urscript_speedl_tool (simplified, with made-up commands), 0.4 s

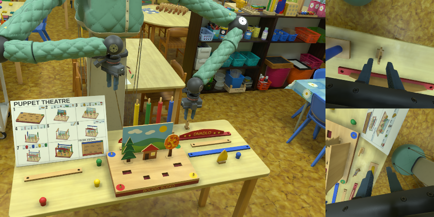R -169 687 1268, 0 100 -1, -80 0 60, 32. L 257 924 1420, 0 100 0, 96 0 28, 32. Camera 1006, 6 53 85, 99 -11 0

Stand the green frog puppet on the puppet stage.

right: speedl(in_tool([0.000, 0.000, 0.000, 0.00, 0.00, 0.00]), a=5)
right: rq_move(182)
left: speedl(in_tool([0.001, -0.001, 0.096, 0.00, -0.02, 0.00]), a=5)
left: rq_move(182)
